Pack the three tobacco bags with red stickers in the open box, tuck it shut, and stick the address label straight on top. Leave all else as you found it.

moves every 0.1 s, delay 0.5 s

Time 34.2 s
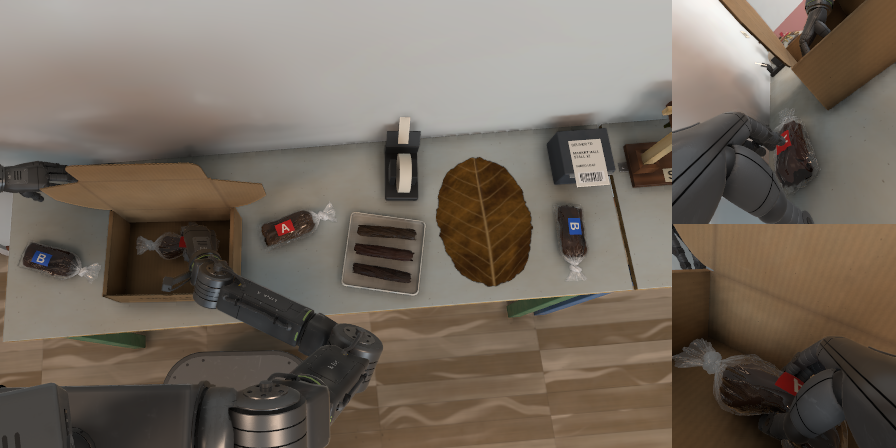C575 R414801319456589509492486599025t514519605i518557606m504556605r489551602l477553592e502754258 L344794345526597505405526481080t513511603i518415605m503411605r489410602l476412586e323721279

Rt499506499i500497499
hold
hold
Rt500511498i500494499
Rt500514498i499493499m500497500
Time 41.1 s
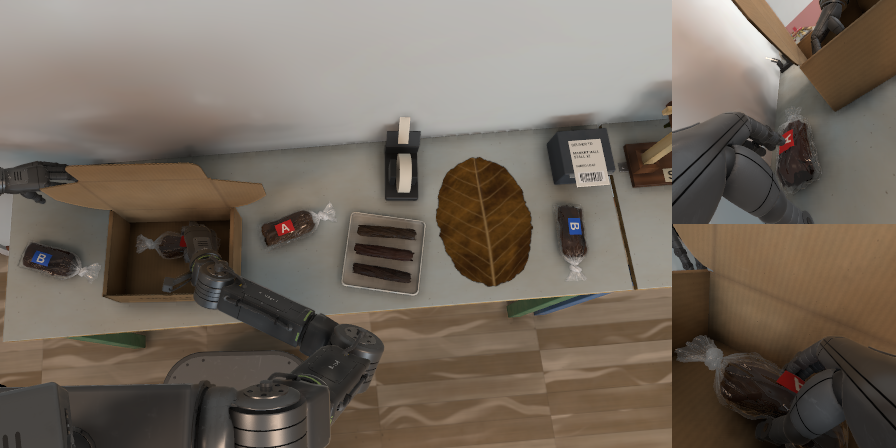C575 R414800318456589509492486599059t512503606i517575608m503574607r489572605l475569592e503754257 L345794345530595505410530468080t513511603i518415605m503411605r489410602l476412586e320722275

R526449492494490498500e540468522 L508499496496481492500
R538449489492486498500 L508500497495482493500
R548455487491483498500 L508500498495482493500
R556465486490481499500 L508501498494482493500
R562475486490481500500 L509501499494482493500
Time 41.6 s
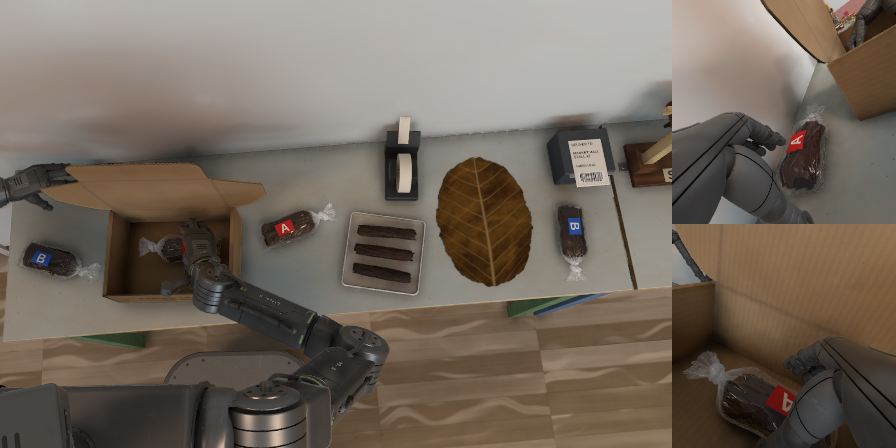C575 R415793315456590507490488599081t512490603i517587605m503588605r489588603l477587586e507751258 L347795344539592509426537444080t513511603i518415605m503410605r489410602l476412586e315723268

R566487490491482502500 L510502500493482494500
R567499496493484504500 L511503502492482494500
R565513507496487505500i500501500 L512504504491482494500
R561523517499490506500 L512505505491484495500
R552532527503494505500 L509504504493489496500
